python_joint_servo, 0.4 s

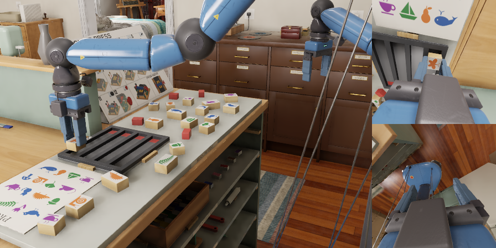R joints 0 -17 130 0 -113 0, 314 -216 105, 0 0 -100, 0 -100 0, 94. L joints 51 33 59 0 -92 64, 425 640 64, 0 0 -100, 91 42 0, 33. Torso joints 793. Base. Camera -479 929 456, 76 -54 -37, -59 -81 -3
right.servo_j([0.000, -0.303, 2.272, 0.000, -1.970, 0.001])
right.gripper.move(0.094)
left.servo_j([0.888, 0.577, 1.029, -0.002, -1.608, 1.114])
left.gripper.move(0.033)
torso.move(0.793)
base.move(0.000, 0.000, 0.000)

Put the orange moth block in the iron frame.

left.servo_j([0.890, 0.581, 0.999, -0.002, -1.582, 1.121])
left.gripper.move(0.024)
